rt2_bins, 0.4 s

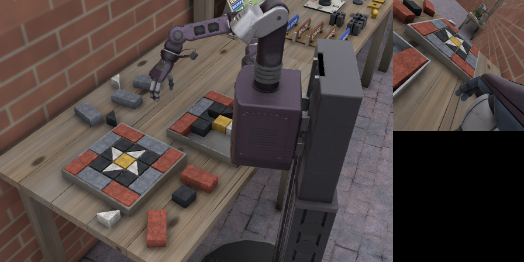R 387 -327 80, 0 0 -100, 50 87 0, 64, tips 13 1 105, 20 77 105, 5 77 105, -9 34 56, -18 33 50. Base. Camera 73 914 1002, 12 -75 -65, -99 -16 0

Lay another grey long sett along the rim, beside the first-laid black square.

0 200 151 128 128 129 121 52 128 128 128 128 128 128 128 128 128 128 128 128 128 128 128 128 128 128
